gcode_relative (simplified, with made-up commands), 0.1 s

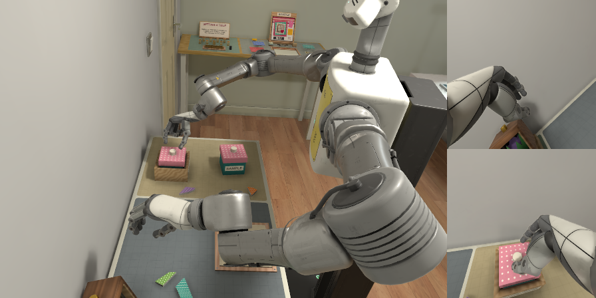R 628 -105 135, 12 48 -87, 97 -24 0, 32, tips 13 17 134, 16 84 136, 7 47 80, -11 43 71. L 486 416 248, 47 0 -88, -88 0 -47, 26, tips 15 -30 134, 25 -72 136, 6 -72 135, -11 -72 131. Camera 227 918 852, 16 -81 -56, -97 -24 7

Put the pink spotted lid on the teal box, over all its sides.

T1 G91 G1 X-9.8 Y-5.2 Z15.1 A0.0 B0.0 C0.0 S38.8
T2 G91 G1 X0.0 Y0.0 Z0.0 A0.0 B0.0 C0.0 S25.6
